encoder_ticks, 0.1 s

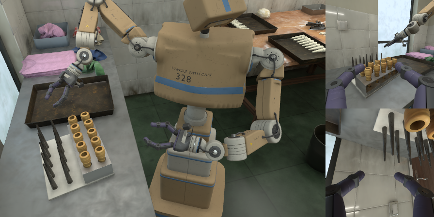R joints 24 135 -55 138 -10 -32 47, 328 -593 221, 71 -41 -58, 51 86 1, 58, tips 0 -38 146, 0 37 146. L joints 48 7 -44 77 -46 21 130, 412 -127 227, -4 -100 9, -100 4 4, 59, tips 0 38 146, 0 -37 146. Torso joints 494. Base. Camera 1025 70 863, -75 -19 -63, -24 97 0
2324,3580,1419,3623,1940,1683,2579,58,0,-38,146,0,37,146,2595,2130,1546,2930,1521,2292,3530,59,0,38,146,0,-37,146,494,0,0,2048

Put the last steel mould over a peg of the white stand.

2407,3626,1393,3605,1906,1772,2566,60,0,-39,146,0,38,146,2595,2130,1546,2929,1521,2291,3529,59,0,38,146,0,-38,147,494,0,0,2048
